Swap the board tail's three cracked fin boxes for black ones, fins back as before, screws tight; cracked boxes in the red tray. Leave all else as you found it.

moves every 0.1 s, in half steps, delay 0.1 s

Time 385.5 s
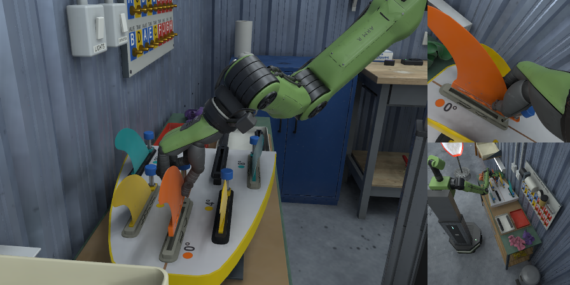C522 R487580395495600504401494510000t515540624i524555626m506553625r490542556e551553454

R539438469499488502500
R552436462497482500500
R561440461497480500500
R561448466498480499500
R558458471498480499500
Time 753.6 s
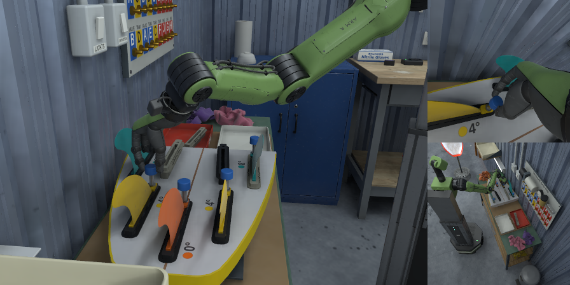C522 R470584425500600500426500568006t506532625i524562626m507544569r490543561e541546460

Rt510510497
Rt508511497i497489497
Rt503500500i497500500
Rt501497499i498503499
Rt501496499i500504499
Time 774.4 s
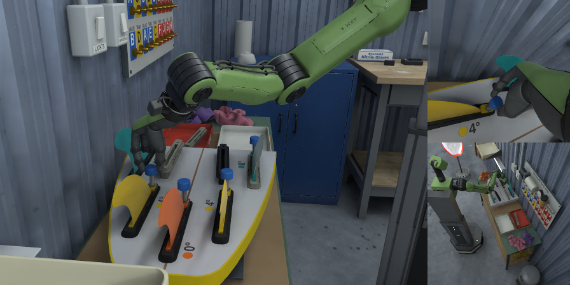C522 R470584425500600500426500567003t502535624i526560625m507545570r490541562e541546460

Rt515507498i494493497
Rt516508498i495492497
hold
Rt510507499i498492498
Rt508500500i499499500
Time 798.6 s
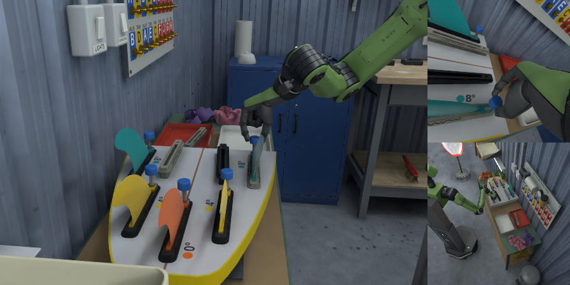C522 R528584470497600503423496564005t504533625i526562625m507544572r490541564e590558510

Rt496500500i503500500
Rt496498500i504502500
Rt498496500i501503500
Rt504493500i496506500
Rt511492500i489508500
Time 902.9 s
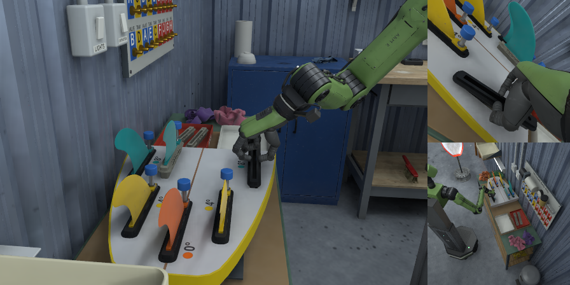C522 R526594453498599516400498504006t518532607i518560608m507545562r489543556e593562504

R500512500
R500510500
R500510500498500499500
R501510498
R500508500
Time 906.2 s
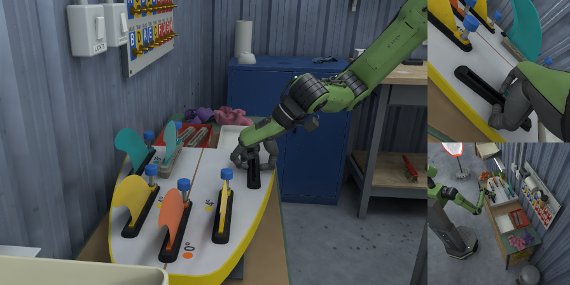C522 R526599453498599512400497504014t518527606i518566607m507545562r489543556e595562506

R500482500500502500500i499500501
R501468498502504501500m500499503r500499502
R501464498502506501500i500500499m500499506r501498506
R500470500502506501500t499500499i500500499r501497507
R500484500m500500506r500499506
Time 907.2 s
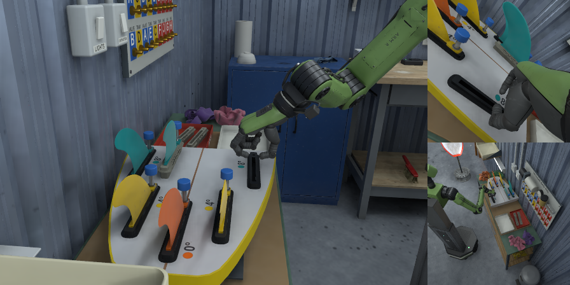C522 R526592453498599514400497508012t517528607i517566608m506544574r490540566e592561505

Rt501483516i499519516m499505527
Rt500470517i505532515m499538547
Rt499467508i505526506m501560540
Rt497479500i504511500m503554520
Rt497490498i503506499m500529503
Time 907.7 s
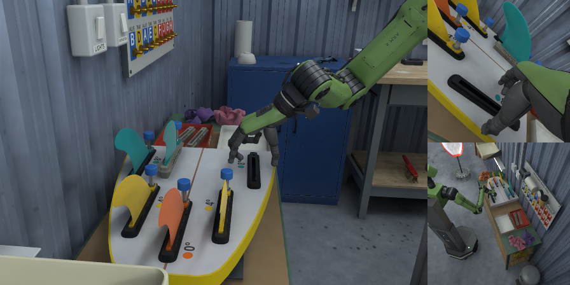C522 R526592453498599514400497508093t517492624i522602625m507597626r490540566e592561505

Rt498496499
Rm499503500
hold
hold
R486480498500500504500t500512501i500494501m500493499
R468458498501498507500t500517501i500489501m500488499
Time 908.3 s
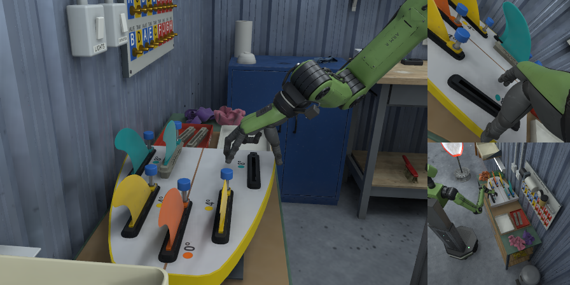C522 R525591453498599514400497508096t515489623i524605624m506606626r490540566e592561505

R451438497503496512500t500515501i500487501m500488500
R443426496503496514500t500513500i500489500m500487500
R441420497502496516500t500514500i500489500m500488500
R438420498501496518500t500513500i500490500m500488500
R436422497499496517500t500511500i500489500m500488500
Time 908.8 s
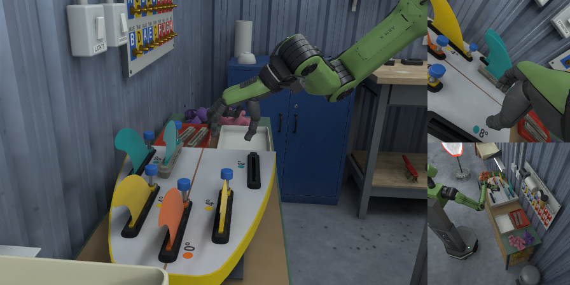C522 R511573452485598516401484505057t515514624i524585626m506585625r490540566e583555502

R434428496498496514500t500502500i500489500m500488500
R440444494497498512500t500502500i500495500m500495500
R450460494499498508500t500502500i500495500m500496500
R472478499t500499500i500498500m500499500
R491492501t500504499i500495499m500496499r500500499
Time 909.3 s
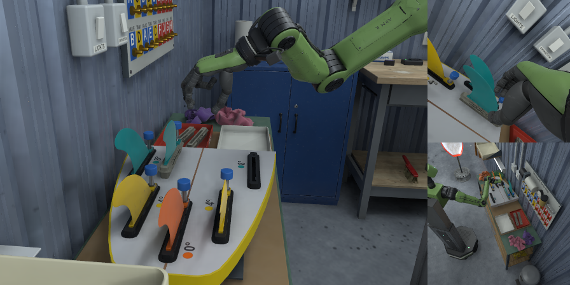C522 R495558450475596514403474503037t515521624i524573626m506572625r490540566e574547496

R500500500499500502500t500502500i500499500m500499500r500500501
R502500501t500506499i500497499m500498499r500500499
Rt500500501i500501500m500501500r500500501
Rt500499500 B500500499
Rm500501501 B500500489
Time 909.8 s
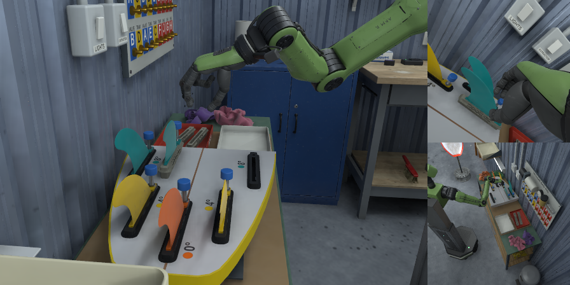C522 R495558451474596513404474503032t515524624i524571625m506571624r490540566e574547497

Rt500499500 B500500474
R501500503 B500500463
B500500467
B500500482
R500500494
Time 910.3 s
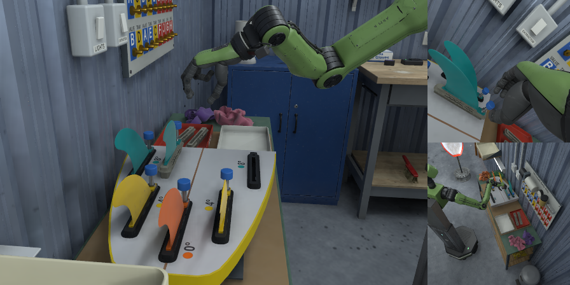C522 R494558469476596516404474512034t515522624i524571625m506571625r490540566e577547506

hold
hold
hold
hold
hold
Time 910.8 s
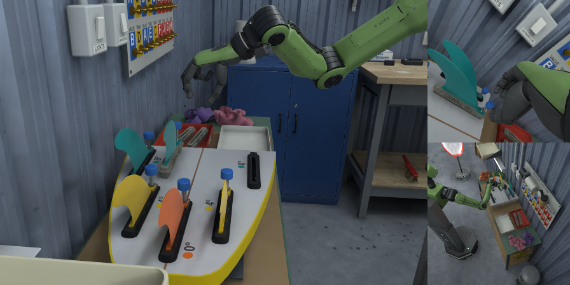C522 R494558468476596516404474512034t515522624i524571625m506571625r490540566e578547507

hold
R477514493499498497500
R453530489497496495500
R440552485495494494500
R438568485493494496500
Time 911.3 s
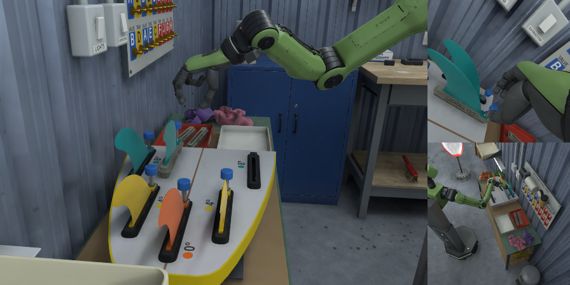C522 R486564466478597513403477510034t515522624i524571625m506571625r490540566e576547501

R459572489492496498500
R484562497494498500500
R497536501
R502512501
R503502499500500500500
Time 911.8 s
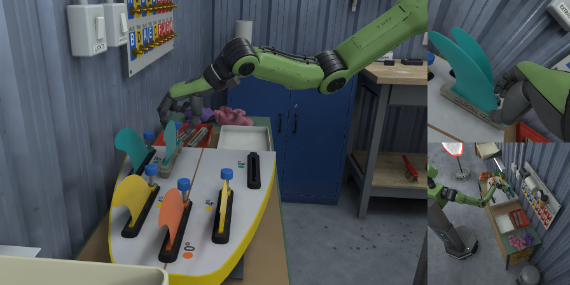C522 R480576465479597509403479509034t515522624i524571625m506571625r490540566e576548497

hold
R500502500
R497512501498500499500
R495526503
R493534502496500501500
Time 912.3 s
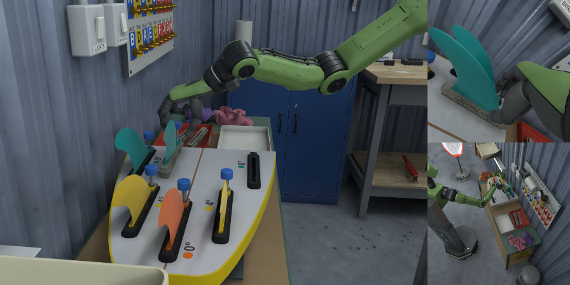C522 R480579465480598508403479509034t515522624i524571625m506571625r490540566e577549497

R491536503
R492534504498500499500
R493530502498500499500
R496518499
hold
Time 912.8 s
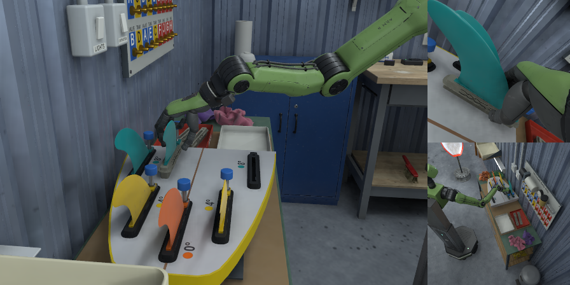C522 R478588465480598506402480509034t515522624i524571625m506571625r490540566e577550496

hold
R502500501
Rt500504500i500496500m500496500
Rt500505500m500495500
Rt500505500i500495500m500495500
Rt500504500i500496500m500495500
Rt500504500i500496500m500495500
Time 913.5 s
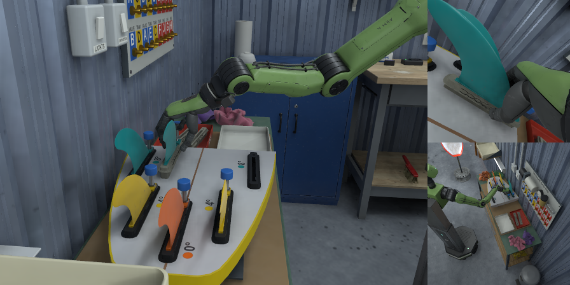C522 R478588465480598505403480509025t515527624i524567625m506567625r490540566e577550496

Rt500504500i500495500m500495500
Rt500504500i500495500m500495500
Rt500504500i500495500m500495500
Rt500504500i500495500m500495500
Rt500504500i500495500m500494500
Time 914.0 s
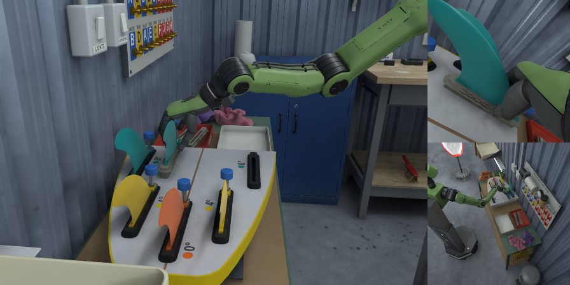C522 R478588465480598505403480509010t515533624i524559625m506558626r490540566e577550496

Rt500504500i500495500m500494500
Rt499500500i500495500m500499500
Rt500502499i500497500m500498499
R500502500500500500500t502523491i498491496m499489494r500500498
Rt506541478i495482490m498480488r500500497
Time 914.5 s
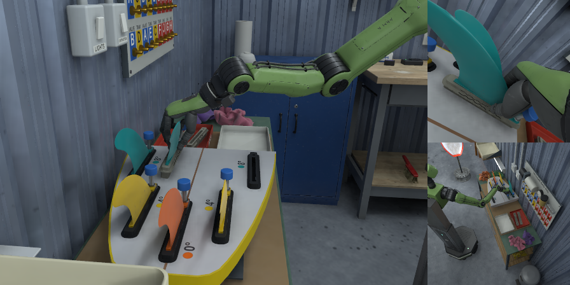C522 R478588465480598505403480509005t515534625i524554626m506554626r490540566e577550496

R500500500t509551465i493475485m497475482r500500497
Rt509549466r500500497
Rm497474483r500500497
Rr500500497
Rm497474482r500500497
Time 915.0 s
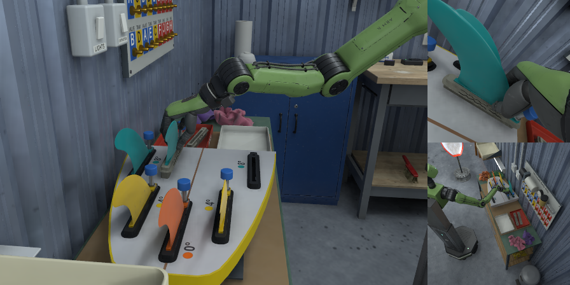C522 R478588465480598505403480509000t515538623i524553625m507553625r490540562e577550496

hold
R501496498i493474485r500501497
R500484500
R500472500502502501500
R500464500r500501499
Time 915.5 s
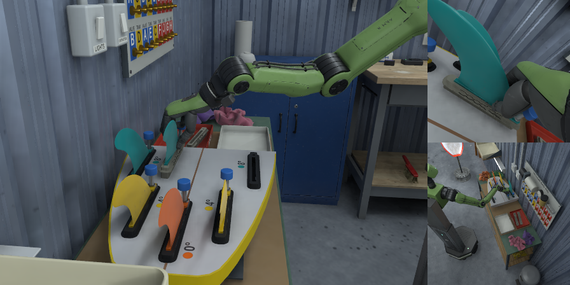C522 R478587465480598506403480509000t514538623i524553625m506553625r490541557e577550496

R503464499501502503500
R503460499
R504458499502502501500r500501499
R521454492499506496500
R543454484498510493500
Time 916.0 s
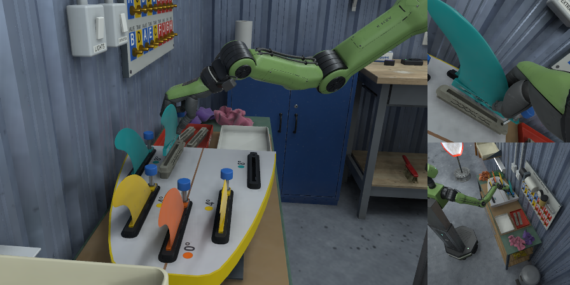C522 R479577465479597507403478511000t514538623i524553625m506553625r490542556e576548497

R570466478495510494500
R592480474497506495500
R604492476499500496500
R608496477499496497500
R609502480501492498500
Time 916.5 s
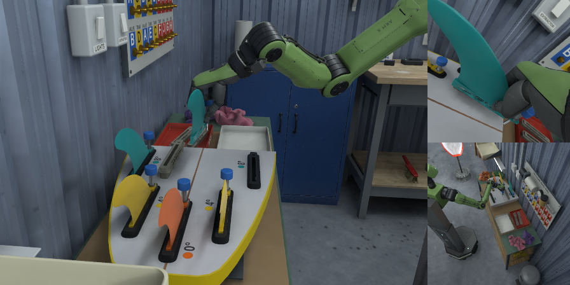C522 R498569460483598506403482517000t514538623i524554625m506553625r490543556e581552501

R608508483501488498500
R596522488499490497500
R576534490494492498500
R546544493495494496500
R520546496495496496500
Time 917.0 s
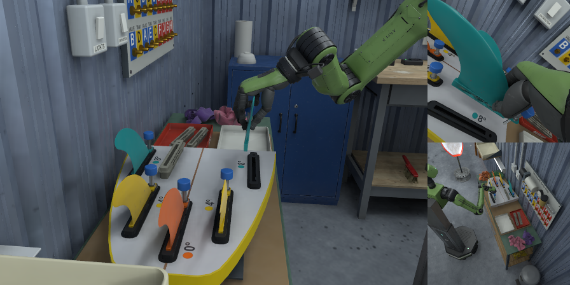C522 R524573457483599503402483509000t514538623i524554625m506553625r490543556e593559511

R505542497
R501532498497500497500
R500518500
hold
hold
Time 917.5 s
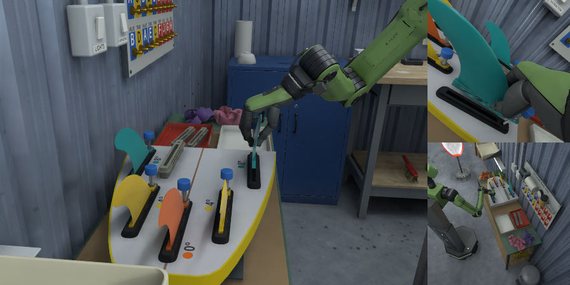C522 R526582457486599500401486508000t514538623i524554625m506553625r490543556e598562514

hold
R501500498500498500500
R499502497
R499504497502498501500
R499506497502496501500
R500508500500498500500
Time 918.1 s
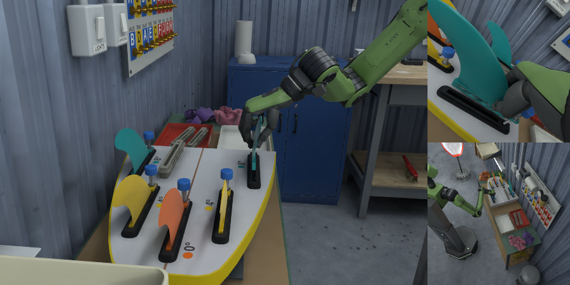C522 R526583457486599500401486507000t514538623i524554625m506553625r490543556e598562513

R502510501
hold
R500502500t511547467i494473484
hold
hold
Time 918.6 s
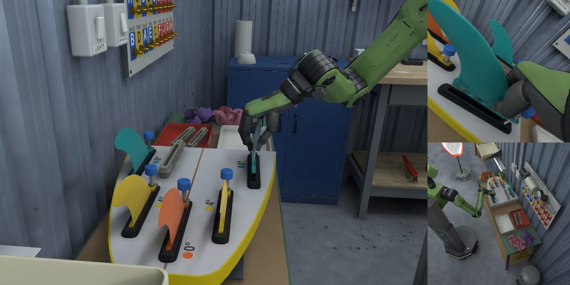C522 R526584457486599500401486506000t515538623i523554625m506553625r490543556e598562514

hold
R503502499501500498500
R503506499
R501510498501498498500
R501512498503498499500
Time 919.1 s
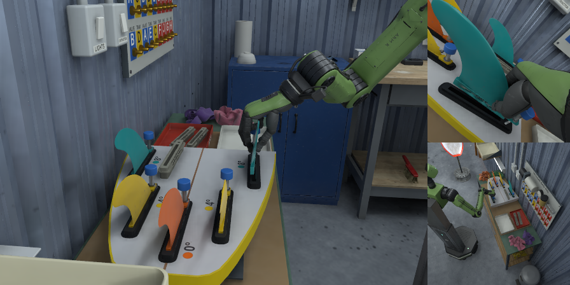C522 R526585457487599500401487506000t515538623i523554625m506552625r490543556e599562513

R501512498501498496500
R501510498
R501508498501498498500
R498506499
R498504499
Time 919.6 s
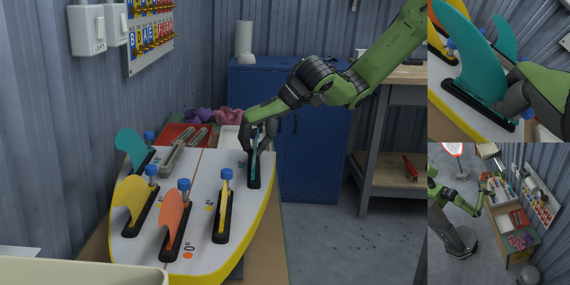C522 R526588456489599502401489504000t515538623i523554625m506552625r490543556e599563512

R502502501
R502502501
R500504500
R498506499498500499500
R500508500497502501500
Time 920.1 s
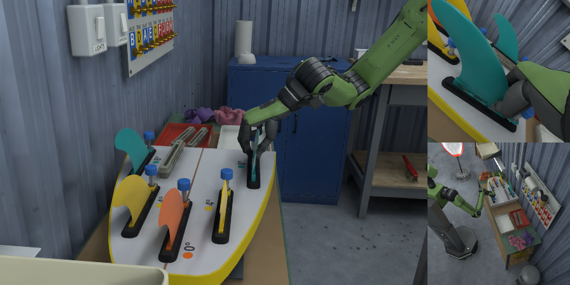C522 R526590456489599501401489504000t515538623i523554625m506553625r490543556e600563512

R502510501497502501500
R501510503497500501500
R499510502498500499500
R500510500
R500510500
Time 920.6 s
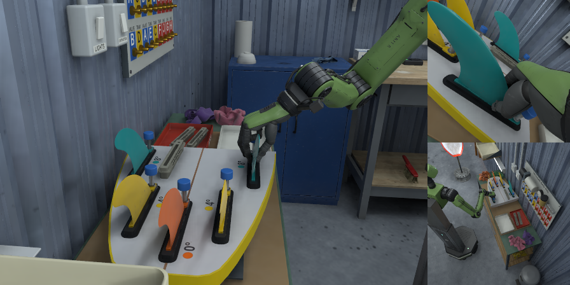C522 R526592456489599499401489505000t515538623i523554625m506553625r490543556e601564513

hold
R498500499t510547468i494473484
hold
hold
hold
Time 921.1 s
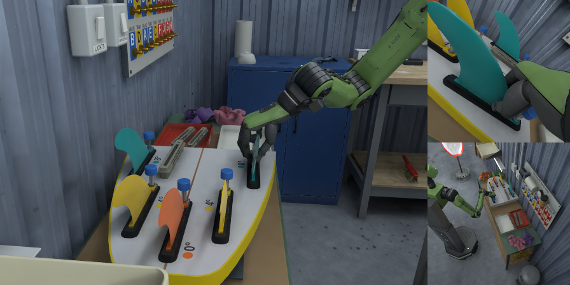C522 R526592456489599499401489505000t515538623i524553625m506552625r490543556e601564513

hold
hold
R499502502500500500500t505529486i496484492m499485491
Rt500503499i500498499m500498499
Rt500499500i501501500m501501500
Rt501498500i501502500m501502500
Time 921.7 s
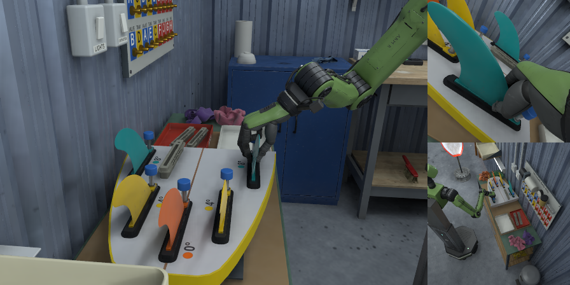C522 R526592456489599499401489504002t514537624i522554625m505553625r490543556e601564513

Rt501498500i500504500m500503500
Rt501495500i500507500m500508500r500499502
Rt501492500i501508500m500510500r500499505
Rt500495500m500507500r500497506
Rt500498500i500503500r500498506
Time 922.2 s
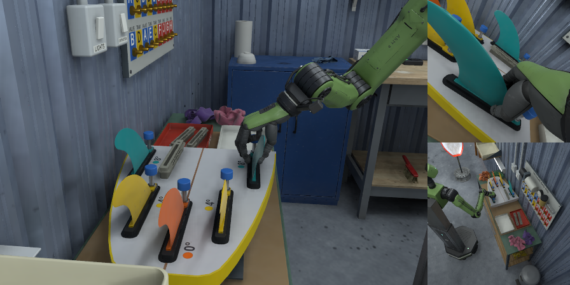C522 R526592457489599499401489505016t515530624i524562625m506562625r490542558e601564513

Rr500499505
hold
hold
Rr500500501
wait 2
R504478499498508499500t500492500i500509500m500509500
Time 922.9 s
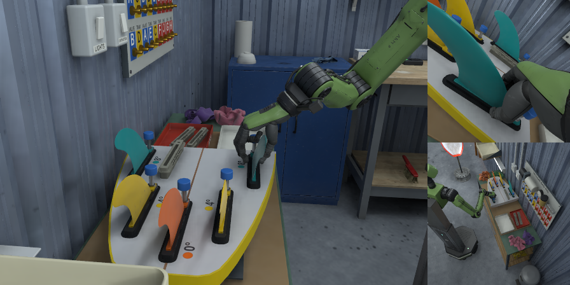C522 R526592457489599499401489505021t515528624i524565625m506565625r490540566e601564513

R510458501499514497500t500489500i500511500m500512500
R509448505499518497500i500509500
R506448508498520499500
R503450511496520499500
R498452512497520501500
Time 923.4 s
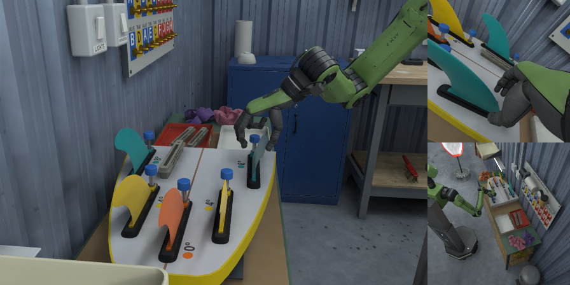C522 R528582457490599499402490517043t515518624i524576625m506576625r490540566e597562512

R494456513497520501500
R494460513496520501500
R492460512495520503500
R489458513494520505500
R489456515496518507500
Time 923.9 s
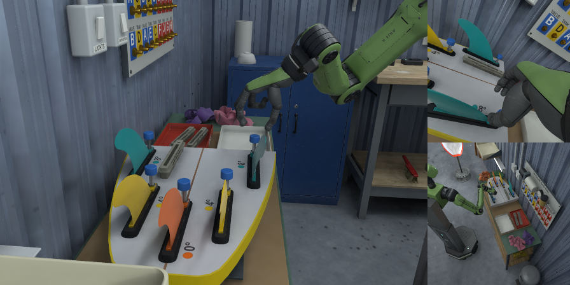C522 R526570461488599497407490536044t515517624i524576625m506576625r490540566e591558510

R490462518496518505500
R493492517498518499500
R497524518500516494500
R503546516501514490500
R506554514502510488500
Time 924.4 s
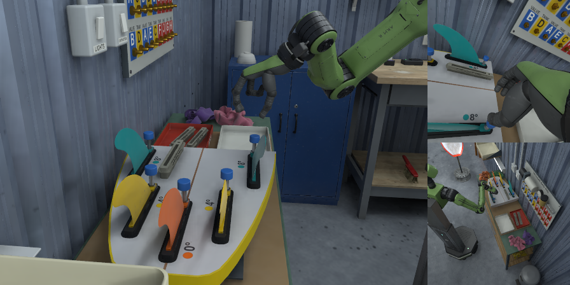C522 R524566465487599496414490551044t515517624i524576625m506576625r490540566e587556510

R508556515504508487500
R510556514504506489500
R513552512503506490500
R513546512503504490500
R508526507
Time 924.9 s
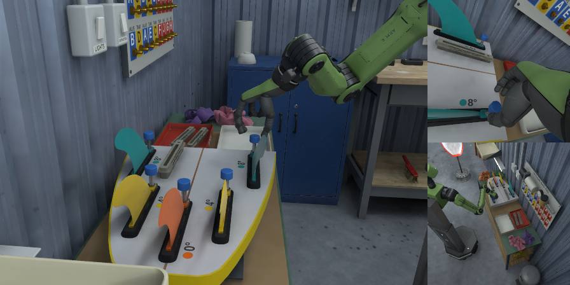C522 R527581469497600499418498557044t515517624i524576625m506576625r490540566e592559510

R503508503501500498500
R500500500
hold
hold
Rt500497501i499505501m500495498
Rt500488502i497514502m499480487
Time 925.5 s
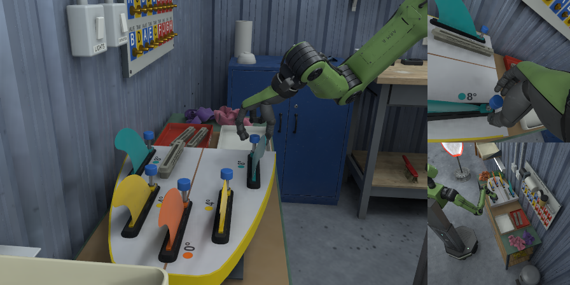C522 R528584470500600500418500558044t515517624i524576625m506576625r490540566e593560511

Rt500479501i495523500m499473471
Rt500476498i494523497m500475459
Rt500483497i495514496m501483465
Ri497506498
Rm501498493
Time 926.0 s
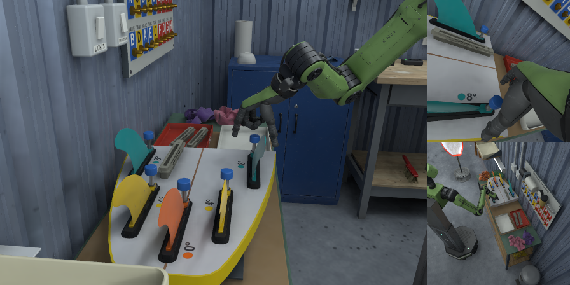C522 R528584470500600500418500558070t515489623i516604624m506544580r490540566e593560511

Rm500500495
Rt500509501i499490502
Rt500517502i499488502
Rt500515501i500487501
Rt500512500i500489500
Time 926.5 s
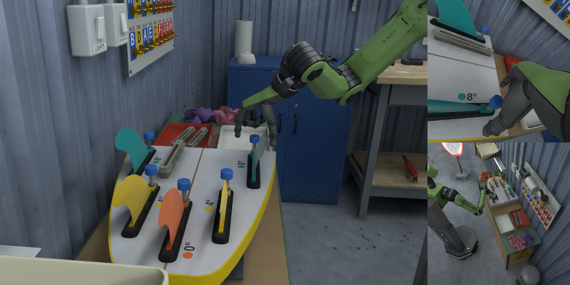C522 R528584470500600500418500558054t515500625i515595626m506543574r490540566e593560511

Rt500510500i500490500
Rt500513500i500489500
Rt500511500i500489500
Rt500509500i500489500
Rt501511498i501487498m500500499r500501499
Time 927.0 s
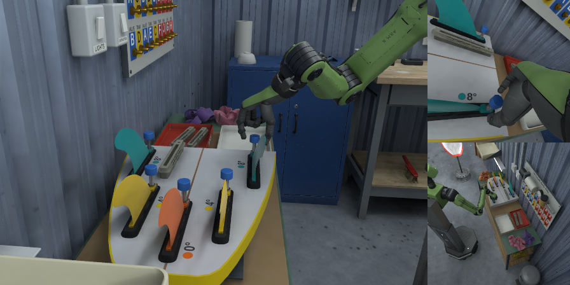C522 R528584470500600500418500558025t515519625i515576626m506543574r490540566e593560511

Rt500499500i500497500m501500500r500500501
Rt501507498i501491498r500501500
Rt499498501i499502501m500500501r500500501
hold
Ri499505501
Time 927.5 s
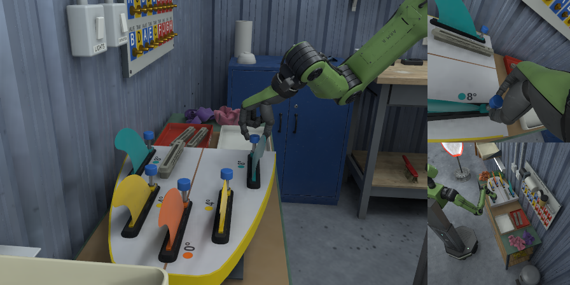C522 R528584470500600500418500558017t515524624i515569625m506543574r490540566e593560511

Rt500499500
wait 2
Rt500505500i500495500
Rt500506500i500494500
Ri500494500
Rt500505500i500493500
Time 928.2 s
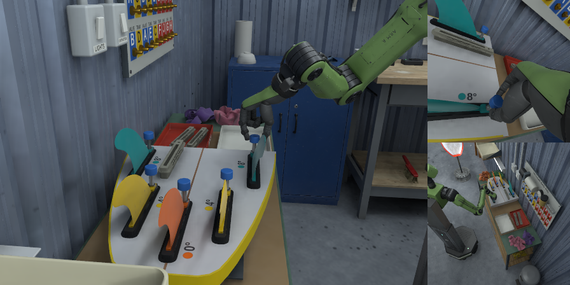C522 R528584470500600500418500558014t515526625i515567626m506543574r490540566e593560511

Rt500502500i500493500
Ri500496499
Rt500506498i501493497m500500498r500500499
Rt501511497i502489496m500500497r500500497
Rm500500497
Rt501511497m500500497r500500497
